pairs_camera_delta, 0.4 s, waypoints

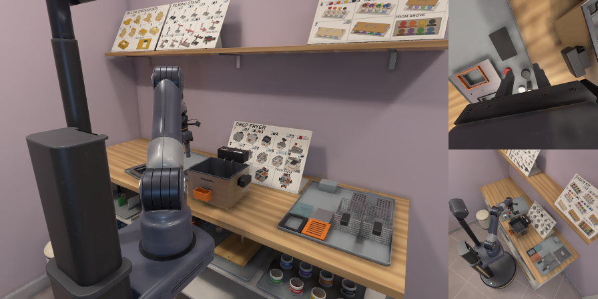R -191 20 1292, 9 92 39, 66 24 -72, 42. Base. Camera 563, 0 -95 -31

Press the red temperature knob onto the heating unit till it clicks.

position x=-72 y=+43 z=+52 rotation rx=-4.4 ry=+4.4 rz=+6.5 | base forward=+0 left=+0 turn_left=+0.0
